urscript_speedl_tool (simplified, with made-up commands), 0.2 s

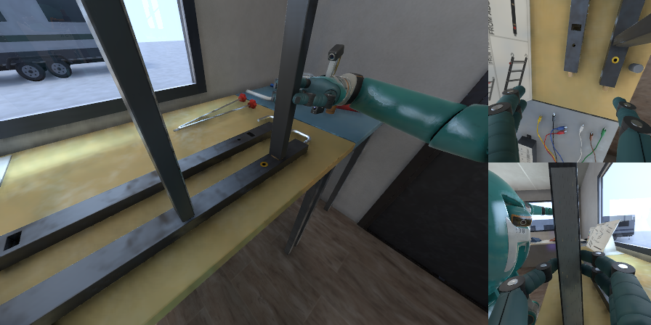R 80 94 299, -80 -13 -59, -60 1 80, 27, tips 0 -23 144, 12 21 146, -12 21 146. L -572 91 -147, -18 98 12, 69 21 -69, 126, tips 0 75 145, 12 -74 147, -12 -74 147. Base. Head -40 40. Camera 253, 0 64 77, 100 0 0

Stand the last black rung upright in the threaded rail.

right: speedl(in_tool([-0.031, 0.001, -0.004, 0.00, 0.00, 0.00]), a=5)
right: rq_move(230)
right: set_thumb([0.000, 0.000, 0.000])
right: set_index([0.000, 0.000, 0.000])
right: set_middle([0.000, 0.000, 0.000])
left: speedl(in_tool([0.000, 0.000, 0.000, 0.00, 0.00, 0.00]), a=5)
left: rq_move(0)
left: set_thumb([0.000, 0.000, 0.000])
left: set_index([0.000, 0.000, 0.000])
left: set_middle([0.000, 0.000, 0.000])
set_base([0.000, 0.000, 0.00])
set_head([0.00, 0.00])
